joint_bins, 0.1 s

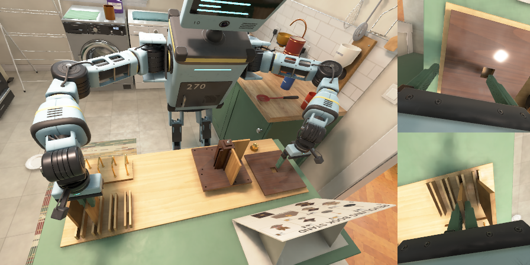R joints 120 58 -106 69 97 -82 10, 558 -496 140, 0 0 -100, 0 -100 0, 7. L joints 127 52 -125 100 -85 65 -136, 497 329 72, 0 0 -100, -1 -100 0, 104. Torso joints 437. Base. Camera 880 -309 749, -66 27 -70, 25 96 13

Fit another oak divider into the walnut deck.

134 128 126 129 130 124 129 0 128 128 128 128 128 128 128 241 128 128 128 128
